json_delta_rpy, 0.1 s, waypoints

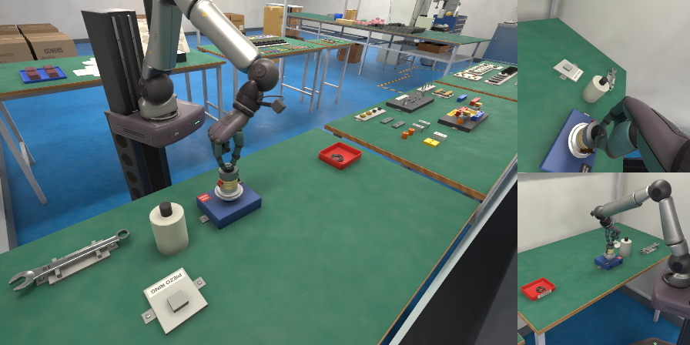R 486 -194 156, 1 0 -100, -47 -88 -1, 6, tips 14 32 124, 15 60 126, 7 45 63, -10 42 56, -22 42 51. Base. Camera 810 -679 542, -35 74 -58, 89 46 4

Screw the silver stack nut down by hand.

{"arm": {"position": {"x": -0.3, "y": 0.8, "z": 0.2}, "rotation": {"roll": -0.1, "pitch": 0.8, "yaw": -23.1}, "grip": 0.00, "thumb": {"thumb_x": 3.5, "thumb_y": 16.9, "thumb_z": -5.7}, "index": {"index_x": 3.0, "index_y": -18.1, "index_z": -6.3}, "middle": {"middle_x": 0.0, "middle_y": 0.1, "middle_z": 0.0}, "ring": {"ring_x": -0.1, "ring_y": 0.6, "ring_z": -0.6}, "little": {"little_x": 0.4, "little_y": 0.0, "little_z": -0.1}}, "base": {"forward": -0.1, "left": 0.0, "turn_left": 0.0}}
